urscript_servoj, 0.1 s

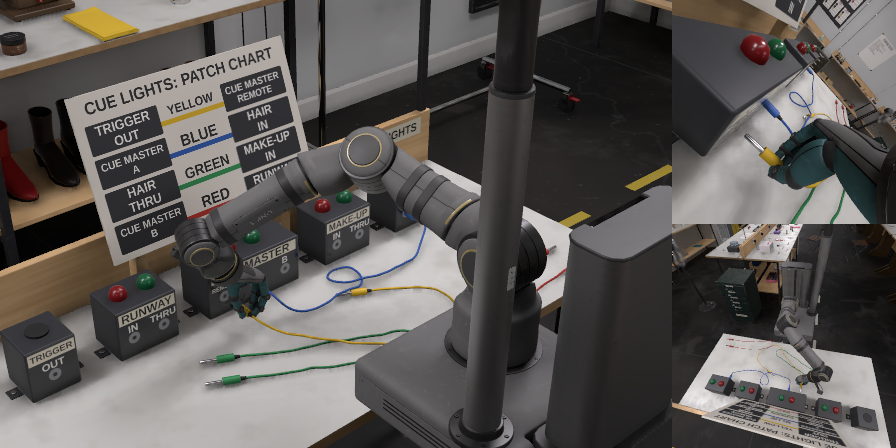R joints -1 69 51 76 106 -92 -24, 491 159 45, 2 3 -100, -1 -100 -3, 7, tips 13 30 104, 17 51 105, 4 48 105. Torso joints 578. Base. Camera -758 1016 1120, 65 -56 -51, -65 -76 0
servoj([-0.0124, 1.2111, 0.8849, 1.3289, 1.8567, -1.6023, -0.4229])
rq_move(233)
set_thumb([0.013, 0.030, 0.104])
set_index([0.017, 0.051, 0.105])
set_middle([0.004, 0.048, 0.105])
set_torso([0.578])
set_base([0.000, 0.000, 0.0000])

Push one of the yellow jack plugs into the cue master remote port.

servoj([-0.0390, 1.2429, 0.8719, 1.2278, 1.8451, -1.6105, -0.4820])
rq_move(255)
set_thumb([0.015, 0.046, 0.098])
set_index([0.017, 0.039, 0.101])
set_middle([0.004, 0.044, 0.103])
